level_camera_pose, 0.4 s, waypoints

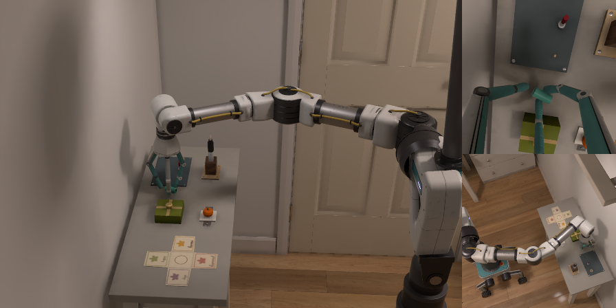R -203 1272 1707, -2 100 1, 91 2 -41, 27, tips 0 -29 200, 13 8 200, -14 8 200. Base. Camera 1301, 0 56 83, 100 0 0
R449818677498600501591502459027t500500500i500500500m500500500 B500500500

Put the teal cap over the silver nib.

R453793681459589519581546463012i493499498m507499498
